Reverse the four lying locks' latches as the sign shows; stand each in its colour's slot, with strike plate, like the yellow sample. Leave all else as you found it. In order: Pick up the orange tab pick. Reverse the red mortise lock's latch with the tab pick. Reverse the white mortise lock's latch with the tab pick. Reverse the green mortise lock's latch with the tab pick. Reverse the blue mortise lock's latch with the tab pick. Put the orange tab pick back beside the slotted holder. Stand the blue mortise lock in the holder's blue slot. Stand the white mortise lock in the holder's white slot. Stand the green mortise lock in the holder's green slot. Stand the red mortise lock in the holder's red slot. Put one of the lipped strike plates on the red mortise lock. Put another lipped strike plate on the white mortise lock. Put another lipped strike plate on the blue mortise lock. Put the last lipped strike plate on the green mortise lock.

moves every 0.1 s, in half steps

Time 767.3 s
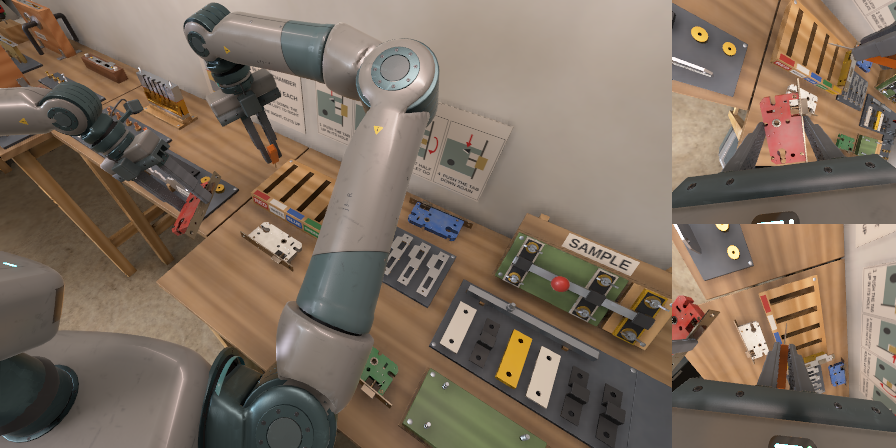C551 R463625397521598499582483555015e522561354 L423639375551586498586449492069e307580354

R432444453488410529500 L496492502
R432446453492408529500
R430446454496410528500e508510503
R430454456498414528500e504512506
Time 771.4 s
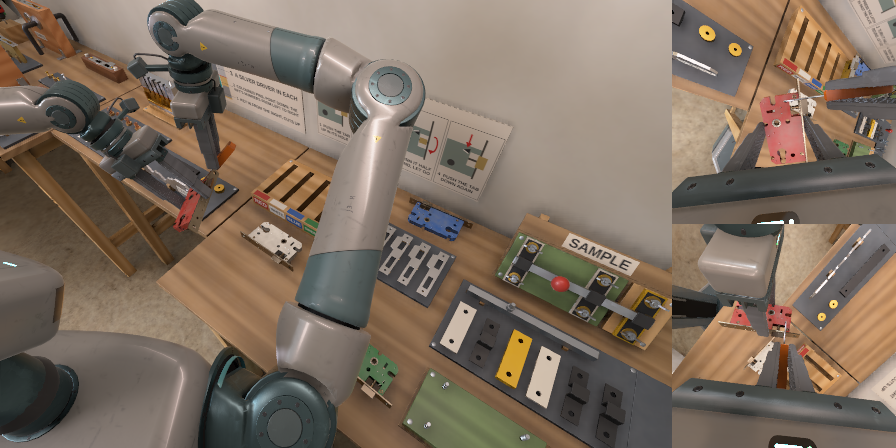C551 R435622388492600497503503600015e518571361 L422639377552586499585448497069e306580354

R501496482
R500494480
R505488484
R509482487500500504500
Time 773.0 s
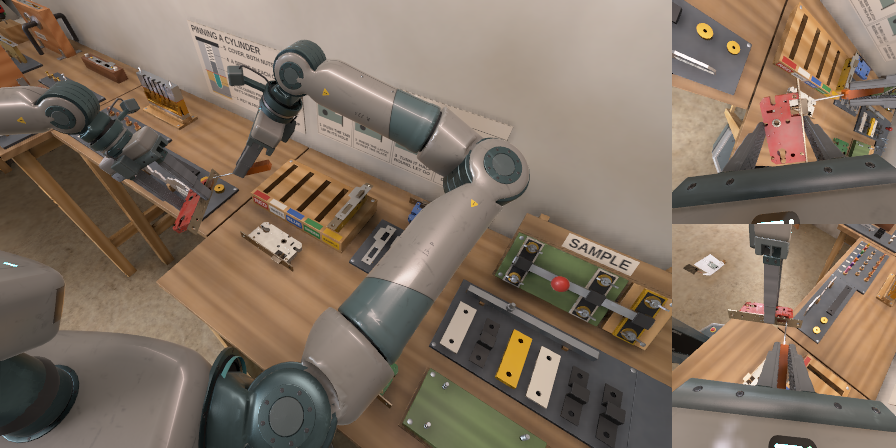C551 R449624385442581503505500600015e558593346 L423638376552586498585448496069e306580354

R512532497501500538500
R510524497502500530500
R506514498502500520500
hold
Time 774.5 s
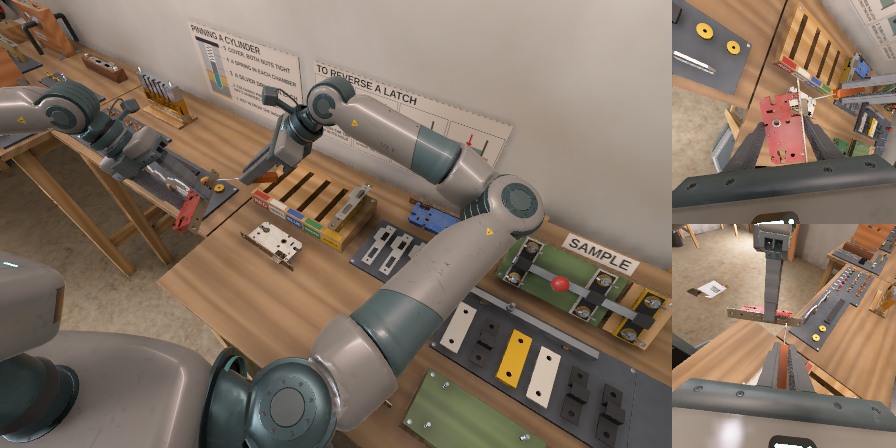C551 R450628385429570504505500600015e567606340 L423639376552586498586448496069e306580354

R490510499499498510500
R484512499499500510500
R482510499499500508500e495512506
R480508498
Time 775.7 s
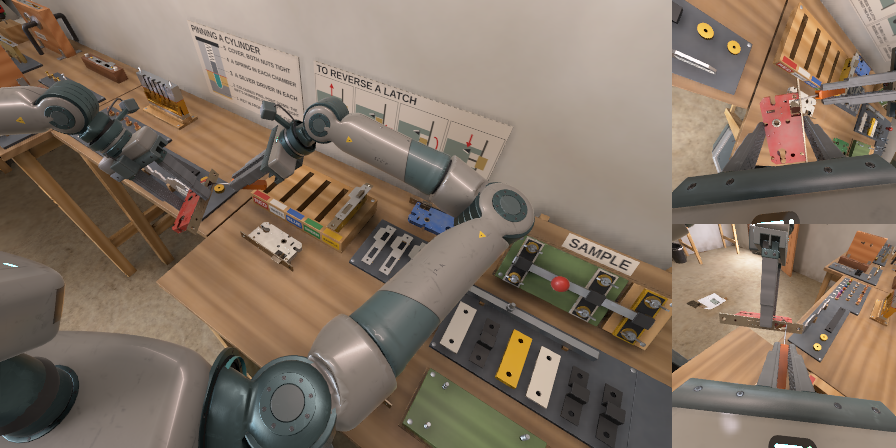C551 R443633385420561504505501600015e567612341 L423638376552586498586448496069e306580354

R492514497501498540500
R493512493501498538500
R493508489503500532500
R493502483502500520500
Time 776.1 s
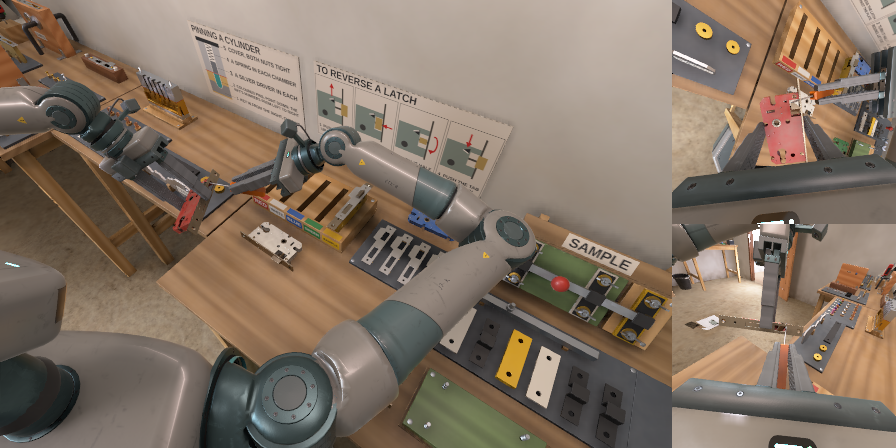C551 R442636385410544505506501600015e571624336 L423639375552586497586448496069e306580354

R494496476
R496494472
R496494470
R498494470500498494500
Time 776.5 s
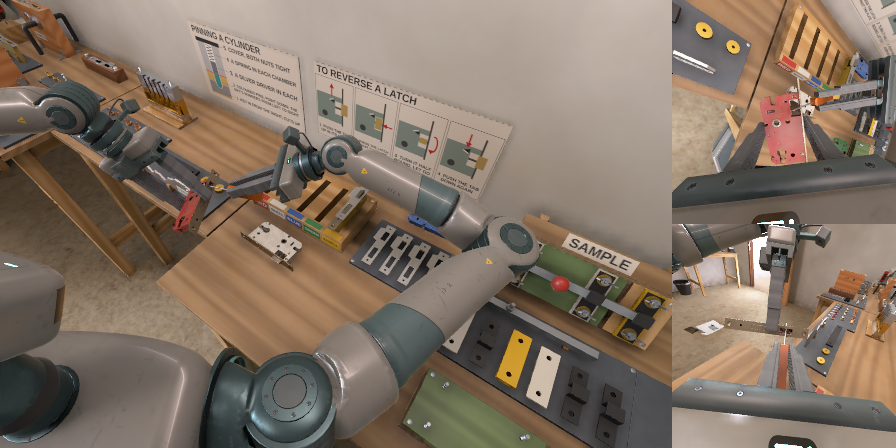C551 R442635382409541505506501600015e573626334 L423639375552586498586448496069e306580354

R498492472499498486500
R502486478498498472500e488438521
R503480488499498460500e473414536
R503476494498498452500e458396548
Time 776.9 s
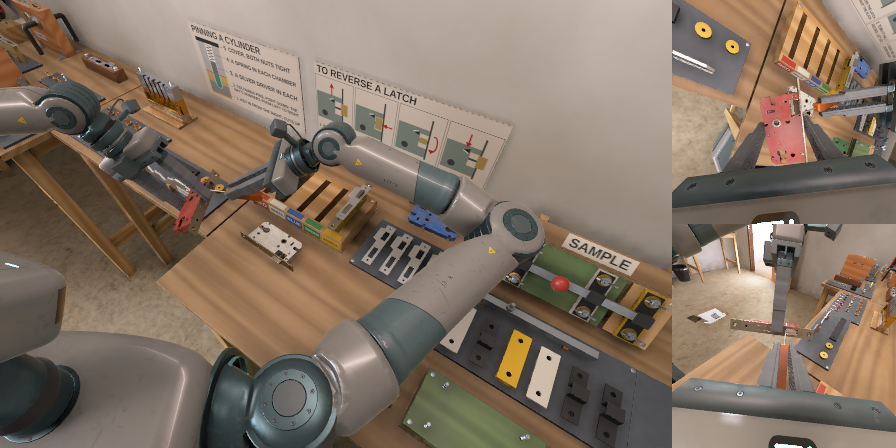C551 R442633379416554505506501600015e572618336 L423639375552586497585448496069e306580354

R502474496498496448500e446396555
R502472496498496446500 L498496500
R500472496498498446500
R498472496498498446500
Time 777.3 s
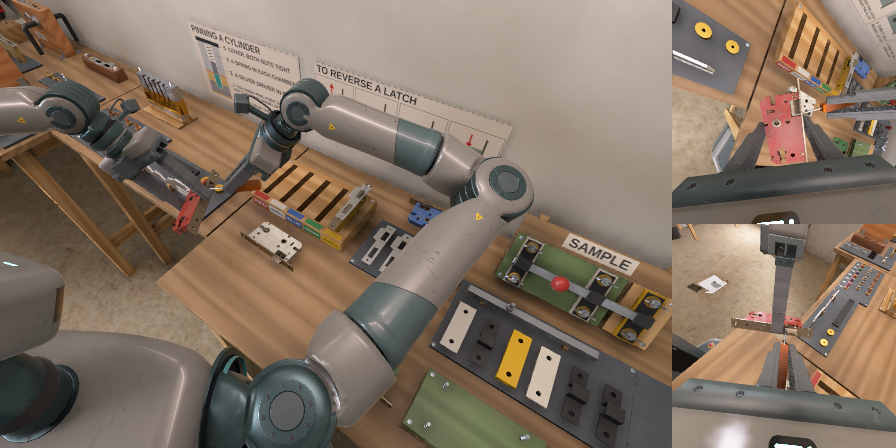C551 R442629379435576503505500600015e563601344 L423639375552585497585448496069e306580354

R494474497498498448500
R494478497497498462500
R498488498
R506500498498500506500
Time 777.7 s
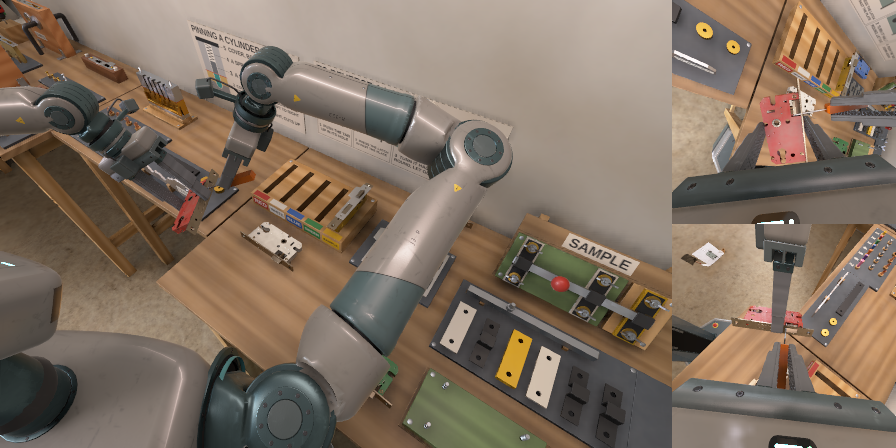C551 R441626379451587502505500600015e552588350 L422638375552585497585448496069e306580354

R516508499500500526500
R526506498500500528500
R534500499
R536490499500498504500
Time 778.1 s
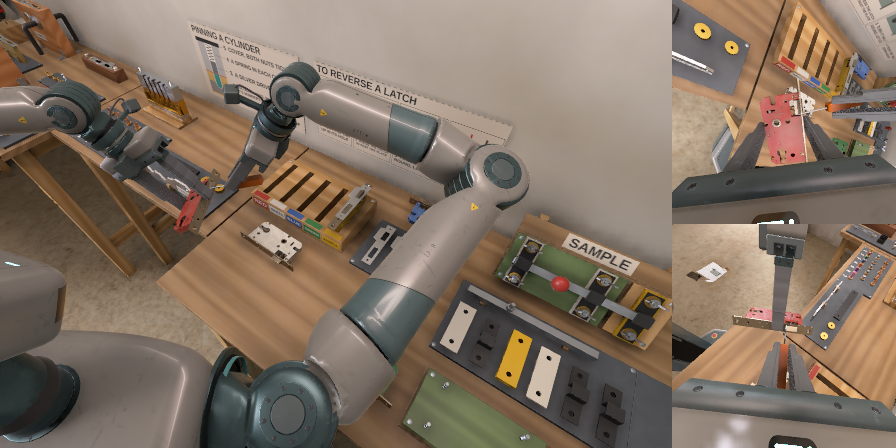C551 R445627379440580502505501600015e559596346 L423638376552585498585448496069e306580354

R534484499500498496500
R522482500501500490500
R510478503501500484500
R498468504500500474500
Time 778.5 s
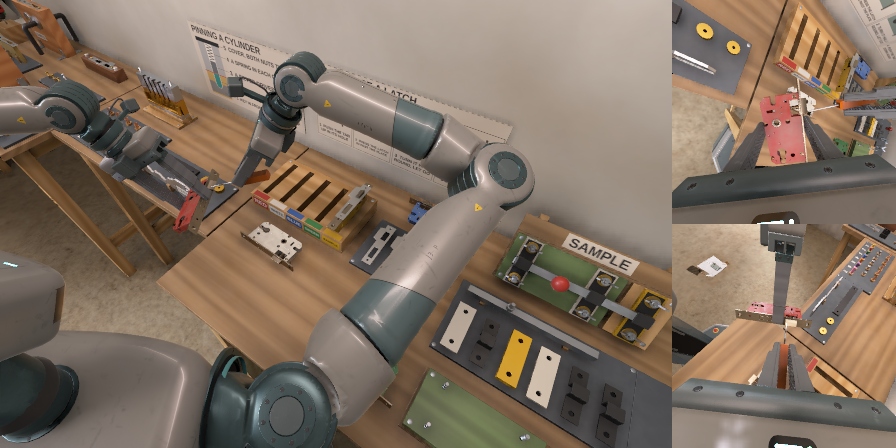C551 R448625380445583502504500600015e560594345 L423638376552586498586448496069e306580354

R491460509499500466500e431422534
R483458511499500460500e411410539
R475460512499500458500e397408541
R469466515498500456500
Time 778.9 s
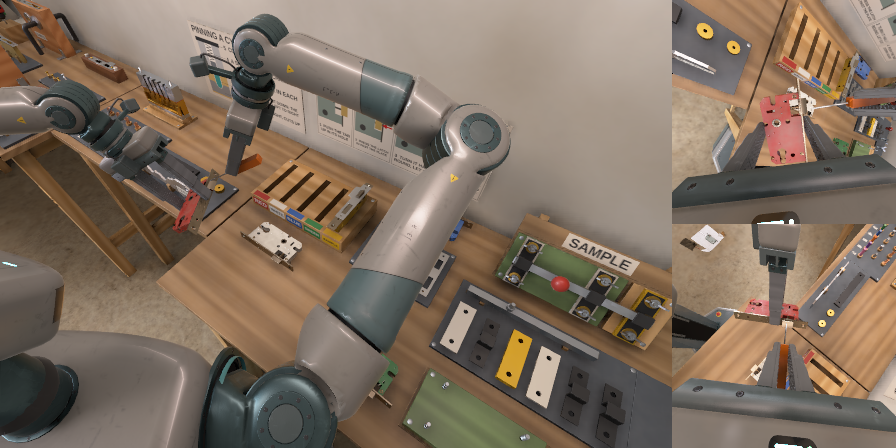C551 R446619382463593501504501600015e548582350 L423638376552586498586448496069e306580354

R465472515500500456500
R463478515500500456500
R461484515501500458500
R461500517499500468500
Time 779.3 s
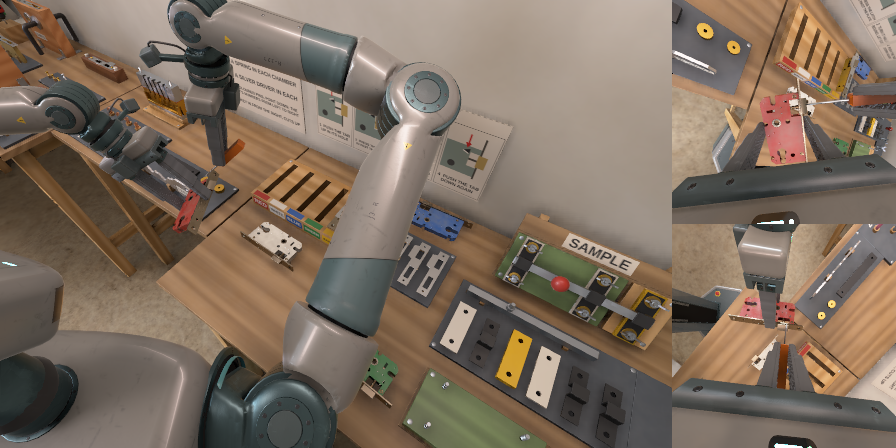C551 R440616385486599500504501600015e529570356 L423638376552586498586448496069e306580354

R463514517500500480500
R469524515
R479524510
R488516505
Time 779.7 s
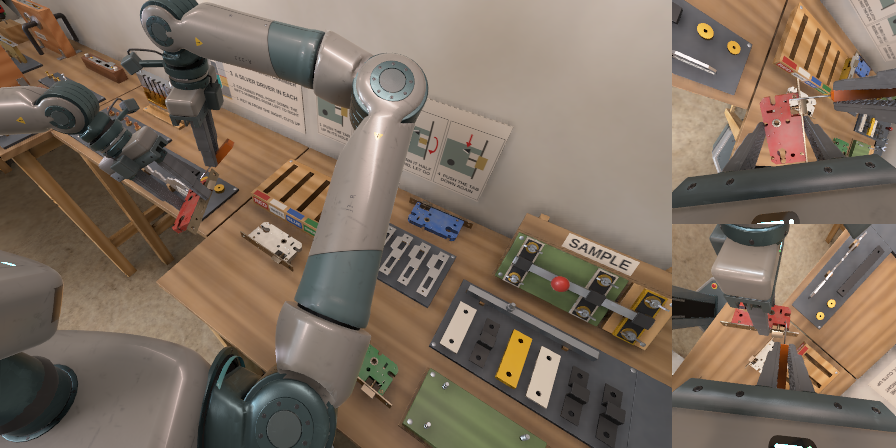C551 R435619387492600500504500600015e519568359 L423639376552586498585448496069e306580354

hold
hold
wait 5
R504498498
hold
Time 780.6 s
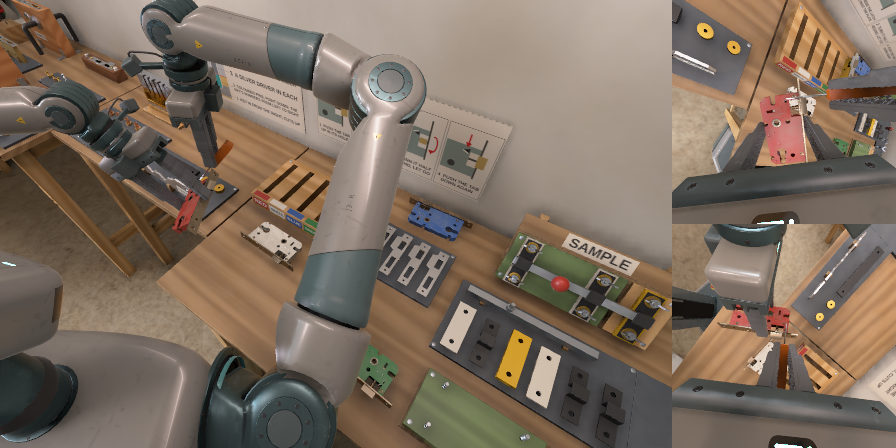C551 R434620388492600500504500600015e518569360 L423638376552586498585448496069e306580354

hold
R504504496500502500500
R506510496
R506510496
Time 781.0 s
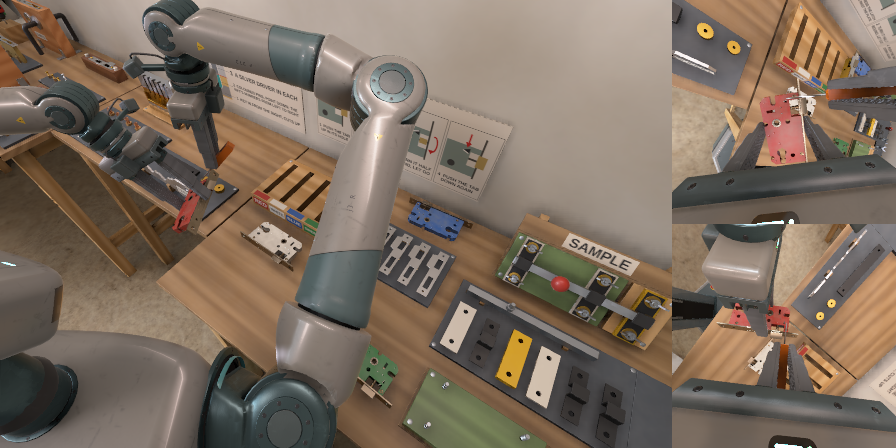C551 R435621388492600500505500600015e519569360 L423638376552586498585448496069e306580354

R506508496
R503504494
R501502490
R501500486
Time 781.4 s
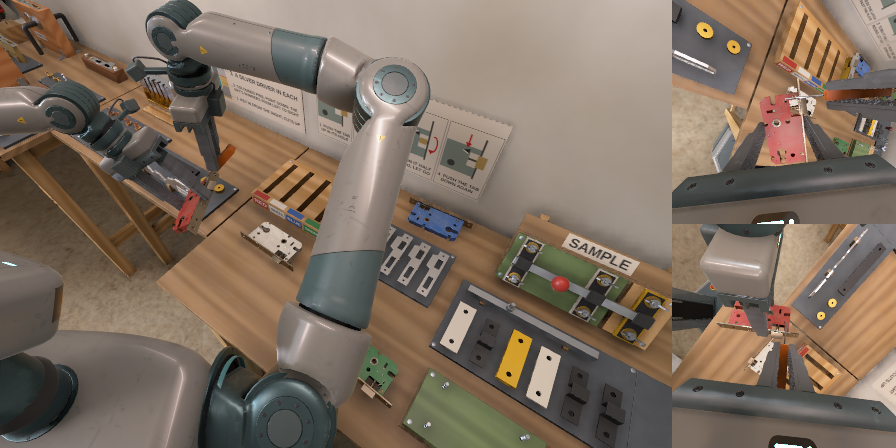C551 R435622387492600500505500600015e520570360 L423639376552586497586448496069e306580354

R501498484
R501498482
R500498480
R500498480
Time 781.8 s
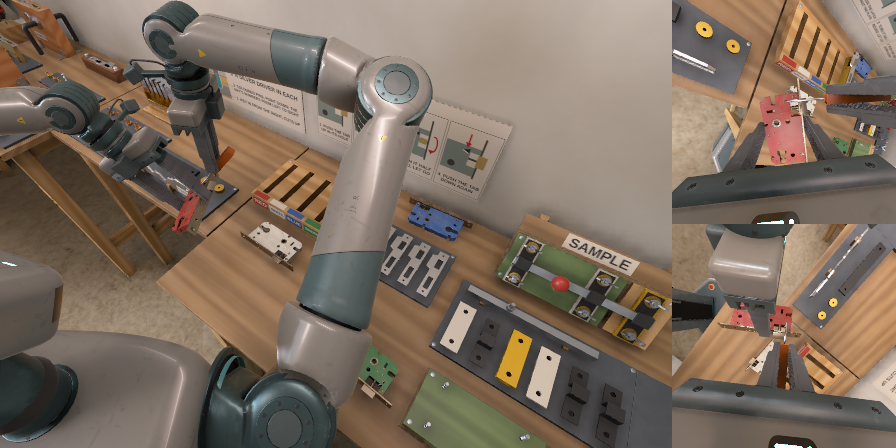C551 R435622385492600502506499600015e520569359 L423639375552586497585448496069e306580354

R500498478
R500498478
R500498476
hold
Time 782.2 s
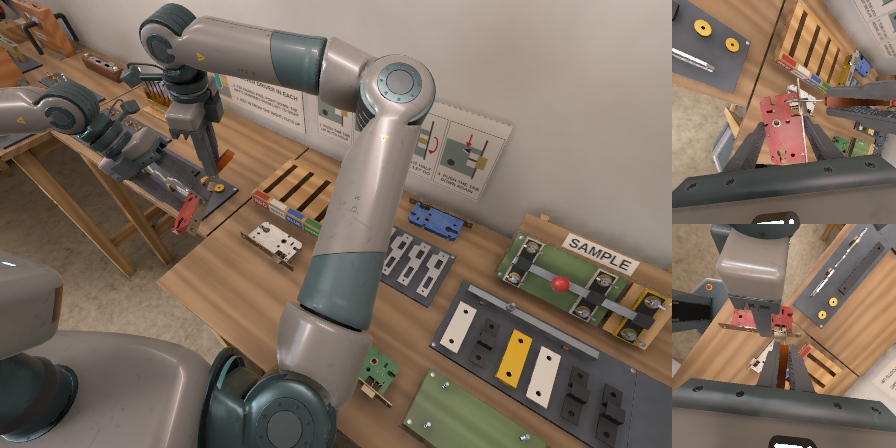C551 R435622384492600504507497600015e521568359 L423639375552586497585448496069e306580354

hold
R500498494
R500498504
R501498512492496501500
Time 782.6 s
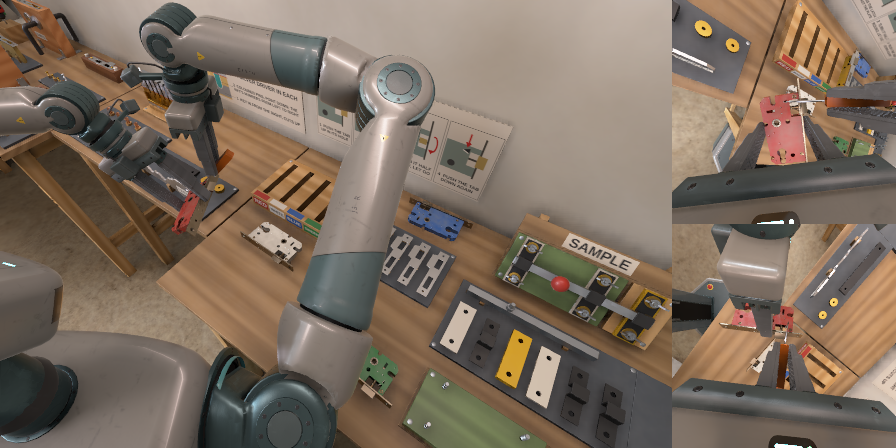C551 R435622384492600502507498600015e521568359 L423639375552586497585448496069e306580354

R501496514
R499490514
R497484514
R497484510
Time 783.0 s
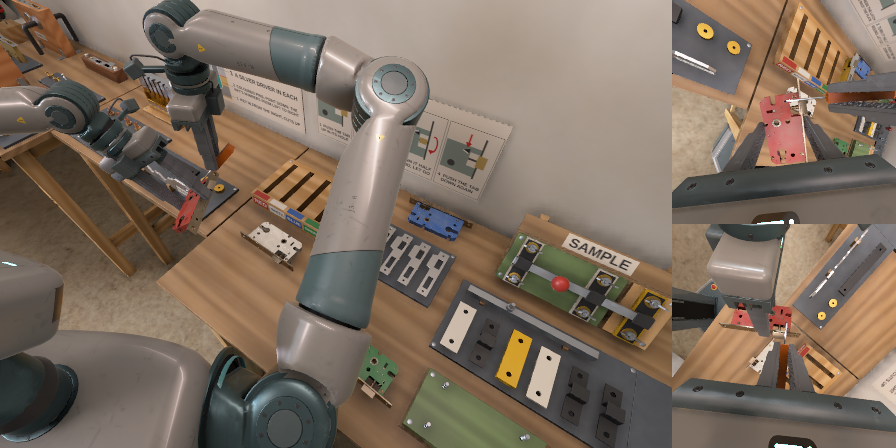C551 R435620387492600500505501600015e519569360 L423638376552586498585448496069e306580354

hold
hold
hold
hold
R502504500
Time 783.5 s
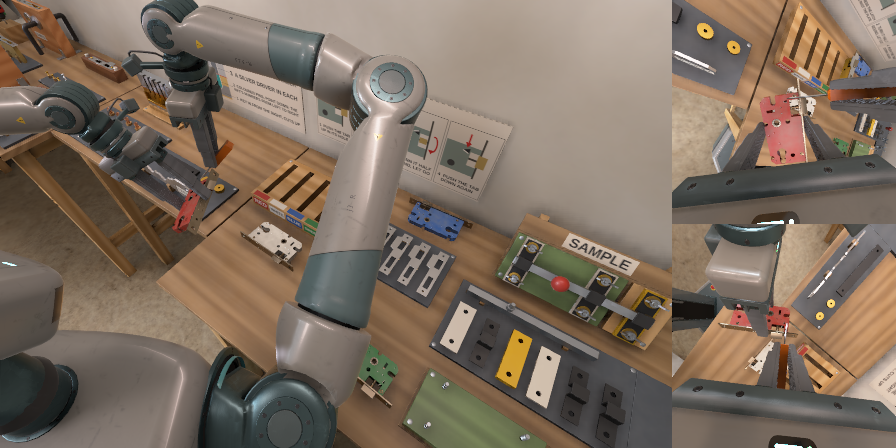C551 R435620388492600500505500600015e519569360 L423638376552586498585448496069e306580354

R502510500500498500500e498504502
R504512500
R504510498
R503504494500500500500
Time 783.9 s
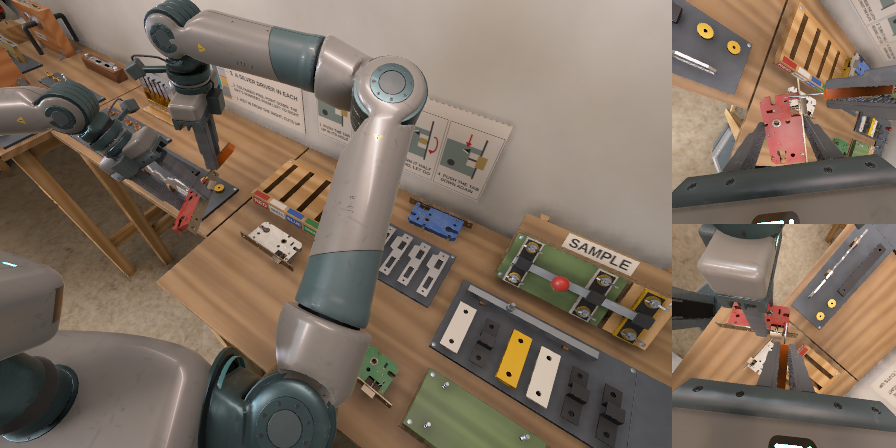C551 R435622388492600500505500600015e519569360 L423639376552586498585448496069e306580354

R503502490
R501500486
R501498484
R501498482
